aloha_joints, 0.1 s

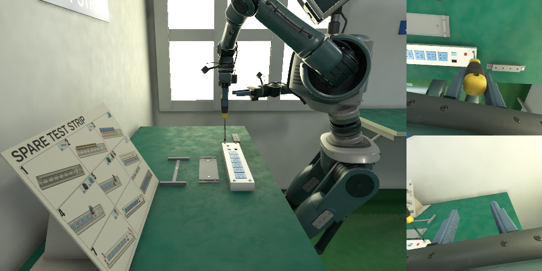R joints -51 55 29 136 -47 3 -77, 397 -295 204, 90 44 -6, 44 -90 -2, 58. L joints 130 6 -125 99 -49 60 75, 401 -6 208, 0 -1 -100, 10 -99 1, 32. Torso joints 386. Base. Camera 208 1062 402, 25 -92 -30, -97 -26 0
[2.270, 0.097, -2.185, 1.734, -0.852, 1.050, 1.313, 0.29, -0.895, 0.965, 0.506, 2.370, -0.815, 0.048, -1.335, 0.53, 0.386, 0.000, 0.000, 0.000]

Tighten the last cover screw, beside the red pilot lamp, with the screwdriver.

[2.339, 0.051, -2.261, 1.744, -0.756, 0.983, 1.729, 0.00, -0.895, 0.964, 0.506, 2.369, -0.815, 0.049, -1.335, 0.53, 0.386, 0.000, 0.000, 0.000]
